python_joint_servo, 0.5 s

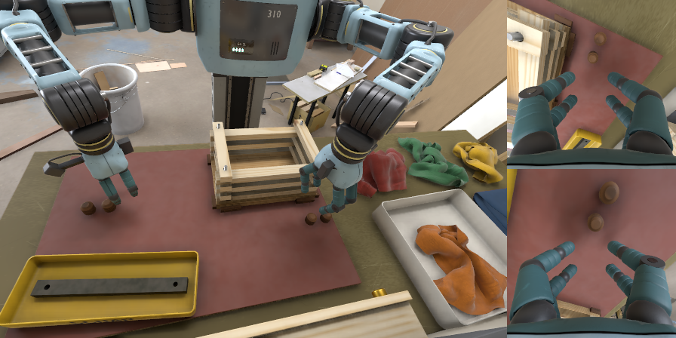R joints 89 76 -94 110 -92 85 6, 431 -349 78, -1 1 -100, -88 -47 0, 42, tips 18 -29 131, 19 29 131, -19 29 131, -19 -29 131. L joints 98 21 -96 75 -82 89 76, 539 81 143, -1 0 -100, 92 38 -1, 42, tips 19 29 131, 19 -29 131, -19 -29 131, -19 29 131. Torso joints 662. Base. Camera 790 -162 551, -62 20 -76, 17 98 12
right.servo_j([1.547, 1.329, -1.644, 1.924, -1.605, 1.482, 0.104])
right.gripper.move(0.042)
right.move_thumb(0.018, -0.029, 0.131)
right.move_index(0.019, 0.029, 0.131)
right.move_middle(-0.019, 0.029, 0.131)
right.move_ring(-0.019, -0.029, 0.131)
left.servo_j([1.711, 0.375, -1.677, 1.313, -1.423, 1.550, 1.320])
left.gripper.move(0.042)
left.move_thumb(0.019, 0.029, 0.131)
left.move_index(0.019, -0.029, 0.131)
left.move_middle(-0.019, -0.029, 0.131)
left.move_ring(-0.019, 0.029, 0.131)
torso.move(0.662)
base.move(0.000, 0.000, 0.000)

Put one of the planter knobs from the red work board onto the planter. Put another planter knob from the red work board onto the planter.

right.servo_j([1.515, 1.343, -1.660, 1.869, -1.630, 1.439, 0.137])
right.move_thumb(0.018, -0.030, 0.131)
right.move_index(0.019, 0.030, 0.131)
left.servo_j([1.604, 0.352, -1.767, 1.287, -1.487, 1.395, 1.367])
left.move_index(0.019, -0.029, 0.132)
